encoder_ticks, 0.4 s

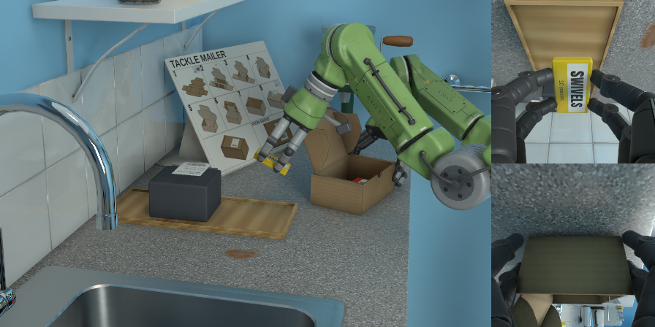R joints 20 -17 45 91 147 161 -62, 440 -182 34, 13 53 -83, -98 19 -3, 104, tips 19 -60 147, 18 60 147, -18 62 146, -18 -62 146. L joints -15 -7 55 88 116 135 57, 563 124 138, 50 9 -86, -17 99 1, 34, tips 18 24 146, 18 -27 146, -18 -26 146, -18 25 146. Torso joints 742. Base. Camera 103 1333 532, 38 -88 -30, -92 -40 1
2274,1856,2561,3085,3717,3878,1339,104,19,-60,147,18,60,147,-18,62,146,-18,-62,146,1875,1965,2670,3047,3366,3589,2698,34,18,24,146,18,-27,146,-18,-26,146,-18,25,146,742,0,0,2048

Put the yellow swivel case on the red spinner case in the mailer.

2273,1859,2559,3083,3718,3876,1341,104,19,-60,147,18,60,147,-18,18,145,-18,-18,145,1748,1741,2736,3204,3253,3690,2699,19,18,8,140,19,-3,138,-17,-1,138,-17,2,139,742,0,0,2048
